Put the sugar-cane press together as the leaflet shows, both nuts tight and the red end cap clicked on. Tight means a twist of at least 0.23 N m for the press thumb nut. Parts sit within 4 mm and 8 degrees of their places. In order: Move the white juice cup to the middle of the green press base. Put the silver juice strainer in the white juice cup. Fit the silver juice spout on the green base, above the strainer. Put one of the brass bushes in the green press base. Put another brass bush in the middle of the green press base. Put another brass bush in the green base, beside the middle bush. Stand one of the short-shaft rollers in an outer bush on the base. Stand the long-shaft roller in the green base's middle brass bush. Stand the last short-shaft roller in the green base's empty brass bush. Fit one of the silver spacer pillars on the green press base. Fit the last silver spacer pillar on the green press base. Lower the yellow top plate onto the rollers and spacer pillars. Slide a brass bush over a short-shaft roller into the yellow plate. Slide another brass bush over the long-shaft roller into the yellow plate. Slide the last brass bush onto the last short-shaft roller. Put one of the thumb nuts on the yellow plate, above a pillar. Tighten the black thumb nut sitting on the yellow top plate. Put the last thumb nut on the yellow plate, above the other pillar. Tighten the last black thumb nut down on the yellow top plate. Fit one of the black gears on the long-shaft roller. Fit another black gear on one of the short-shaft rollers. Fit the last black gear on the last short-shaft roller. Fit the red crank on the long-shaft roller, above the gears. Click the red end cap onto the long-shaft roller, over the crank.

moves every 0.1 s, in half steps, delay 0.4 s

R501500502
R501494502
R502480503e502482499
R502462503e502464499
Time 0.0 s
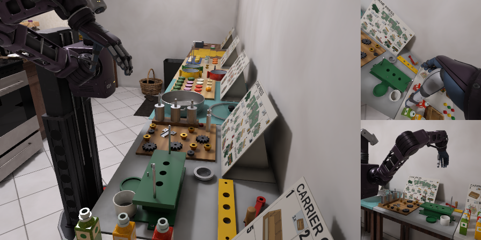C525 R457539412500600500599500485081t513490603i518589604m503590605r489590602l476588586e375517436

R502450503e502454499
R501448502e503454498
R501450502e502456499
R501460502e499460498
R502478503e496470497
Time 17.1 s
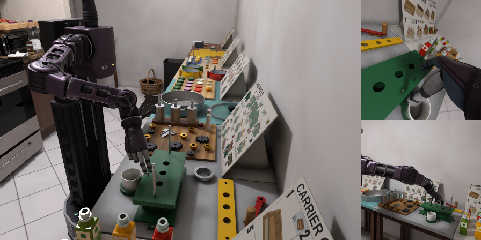C525 R479613417519598504521500402068t513499605i520579606m505580605r491534555l482533550e397554444

R603534568492472511500t500510500i500495500m500495500
R585560574492474511500t500503500i500496500m500496500
R561578571493478508500t500501500i500499500m500499500
R534584561496484505500t500505499i500495499m500495499l501501499
R513576548497488502500t500503499i500498499m500499499l500501500e522536531
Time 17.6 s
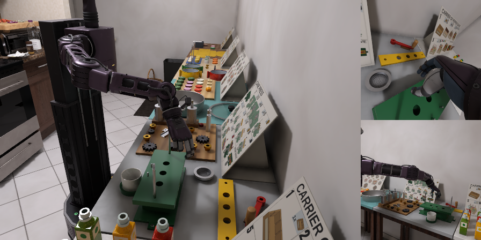C525 R510611429507600504545501411032t513516605i520561606m505561605r491534555l482532550e426554453

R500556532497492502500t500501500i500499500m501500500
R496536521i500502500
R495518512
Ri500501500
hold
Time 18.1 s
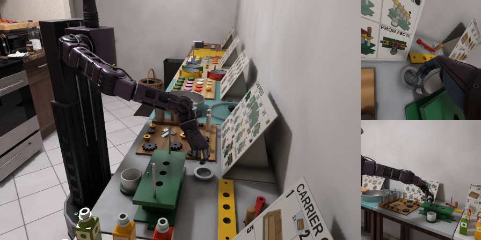C525 R521631444500600501559500419023t513521604i520557605m505557605r491534555l482533550e442565467

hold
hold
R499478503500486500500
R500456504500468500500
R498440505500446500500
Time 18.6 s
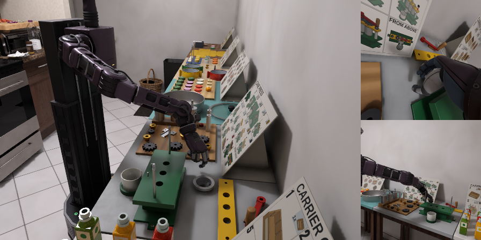C525 R521634445500600500559500420026t512520605i520558605m506558605r491534555l482533550e442566468

R498432513500428500500
R500432521500416500500m499500500
R502436529502412499500
R504450539502420499500e487482489
R503468546501434497500
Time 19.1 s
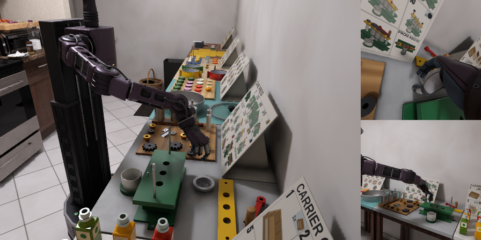C525 R521625446500600500579500439026t512520605i520558605m506558605r491534555l482533550e438562462

R502492540500454500500
R500510528500472500500
R499512514502486499500
R499504507502496499500
hold
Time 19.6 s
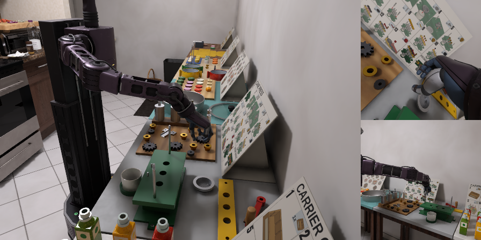C525 R521613454500600500600500502026t512520605i520558605m505558605r491534555l482533550e433557457

hold
R499498503 B500499500
B502492500
B505480500
B509467501
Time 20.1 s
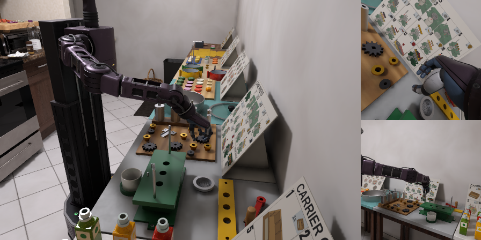C525 R521615457500600500599500511026t512520605i520558605m505558605r491534555l482533550e433559458

B511456501
B513451501
B512453500
B511459500
B508469500
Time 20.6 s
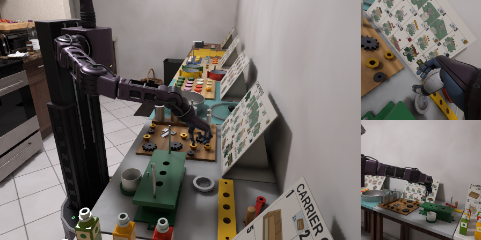C525 R520614447500600500599500511026t512520605i520558605m505558605r491534555l482533550e432559450

B504483501
hold
hold
hold
hold
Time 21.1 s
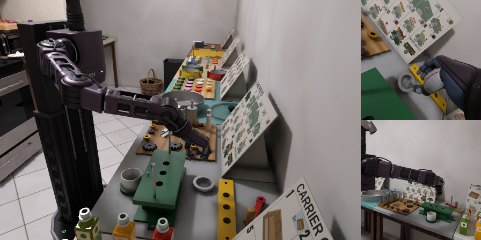C525 R516615424500600501599500511026t512520605i520558605m505558605r491534555l482533550e428559427

hold
hold
hold
hold
R498522501
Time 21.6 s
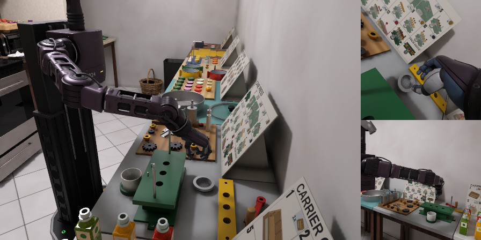C525 R517615425500600500599500511026t512520605i520558605m505558605r491534555l482533550e428559426

R497546499
R497570499
R497576499500502500500
R497564499
R498542501
